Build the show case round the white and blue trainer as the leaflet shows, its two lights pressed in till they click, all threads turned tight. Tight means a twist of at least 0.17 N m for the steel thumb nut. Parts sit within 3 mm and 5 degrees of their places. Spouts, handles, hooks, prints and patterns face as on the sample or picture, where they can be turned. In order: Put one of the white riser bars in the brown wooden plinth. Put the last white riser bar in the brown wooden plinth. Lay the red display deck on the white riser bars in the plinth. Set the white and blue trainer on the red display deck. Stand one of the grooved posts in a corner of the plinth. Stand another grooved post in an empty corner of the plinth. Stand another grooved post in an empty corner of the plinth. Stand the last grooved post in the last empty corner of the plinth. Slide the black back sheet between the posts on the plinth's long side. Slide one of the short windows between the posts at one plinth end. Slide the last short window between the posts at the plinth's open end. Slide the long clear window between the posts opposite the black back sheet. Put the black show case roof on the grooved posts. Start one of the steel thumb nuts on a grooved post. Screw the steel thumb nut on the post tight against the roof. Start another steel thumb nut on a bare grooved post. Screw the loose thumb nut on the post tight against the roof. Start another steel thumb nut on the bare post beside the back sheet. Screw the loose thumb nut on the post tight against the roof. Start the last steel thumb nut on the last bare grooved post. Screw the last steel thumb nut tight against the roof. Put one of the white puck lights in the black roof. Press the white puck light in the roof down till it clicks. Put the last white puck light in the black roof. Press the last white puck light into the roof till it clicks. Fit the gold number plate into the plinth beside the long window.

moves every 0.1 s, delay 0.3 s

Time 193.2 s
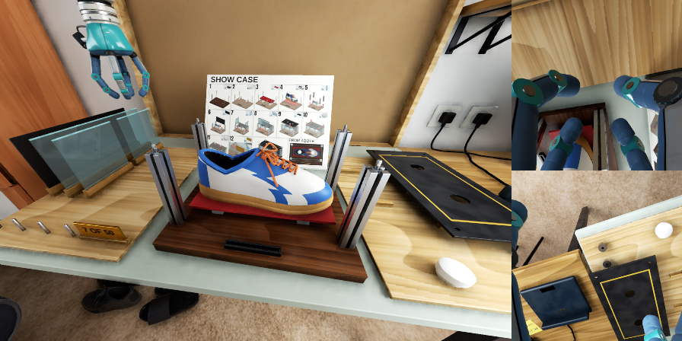C531 R608498249500600500467500594126t500429623i596500608m500571623r404500609e638459185 L420516361502600499456502590039t500527623i527500623m500474623r473500623e382453303 E528532

L446501510500492500500
L446502510500493500500
L453510509500494500500
L463523507500495500500
L477529505501497500500
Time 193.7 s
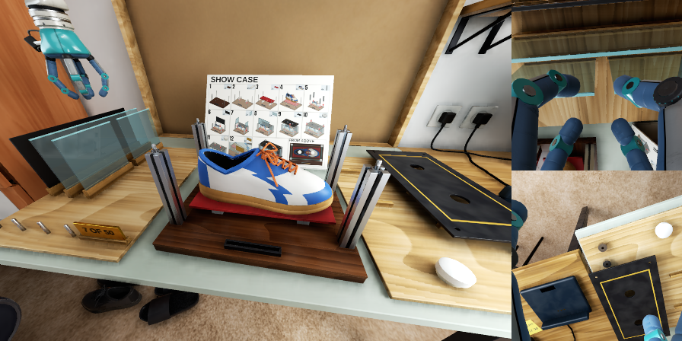C531 R608498249500600500467500594126t500429623i596500608m500571623r404500609e638459185 L390517367503600499443503582039t500527623i527500623m500474623r473500623e377453298 E528532

L490525502e503506505
L497517500500499501500
L500506500
hold
hold
